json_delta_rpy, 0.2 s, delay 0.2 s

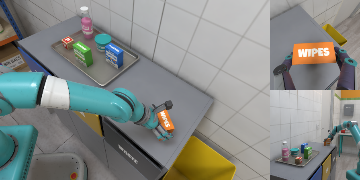R 80 -605 66, 11 -67 -74, -99 -17 0, 89, tips 0 -52 122, 10 51 124, -10 51 123. Camera -171 -442 599, 59 -12 -80, -9 -99 8

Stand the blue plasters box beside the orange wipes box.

{"arm": {"position": {"x": 8.6, "y": 26.4, "z": 23.6}, "rotation": {"roll": 0.4, "pitch": 0.2, "yaw": 0.7}, "grip": 1.00, "thumb": {"thumb_x": 0.0, "thumb_y": -4.7, "thumb_z": 0.0}, "index": {"index_x": 0.0, "index_y": 4.7, "index_z": 0.0}, "middle": {"middle_x": 0.0, "middle_y": 4.7, "middle_z": 0.0}}}
